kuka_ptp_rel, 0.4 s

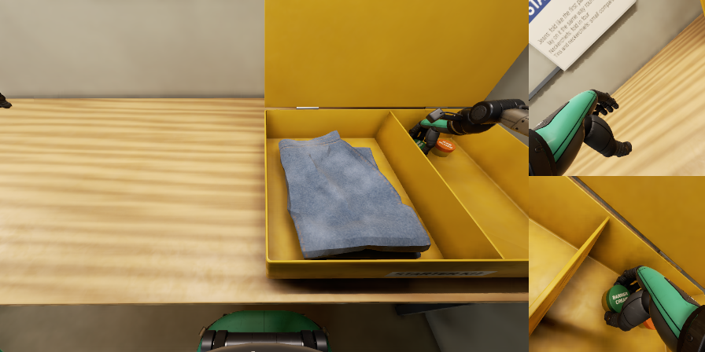R joints 84 65 -87 65 84 -42 7, 622 -498 845, -2 0 -100, 100 -8 -2, 50, tips 15 16 124, 21 80 125, 4 81 125, -12 75 122, -28 77 109. L joints 134 105 -105 97 99 -61 -19, 466 538 1061, 25 -4 -97, -95 17 -26, 70, tips 15 -5 124, 21 -89 125, 4 -90 125, -12 -90 122, -28 -92 108. Torso joints 227. Base. Head 0 42. Camera 145 0 1273, 64 0 -77, 0 -100 0

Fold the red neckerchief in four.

R: PTP_REL {A1 -0.01, A2 -0.04, A3 0.01, A4 -0.06, A5 0.02, A6 0.00, A7 -0.03}
R: GRIP(68.1)
R: SET_thumb({thumb_x 0.0, thumb_y -9.3, thumb_z 0.0})
R: SET_index({index_x 0.0, index_y 7.3, index_z 0.0})
R: SET_middle({middle_x 0.0, middle_y 6.5, middle_z 0.0})
R: SET_ring({ring_x 0.0, ring_y 12.3, ring_z 0.0})
R: SET_little({little_x 0.9, little_y 9.8, little_z 0.1})
L: GRIP(69.5)
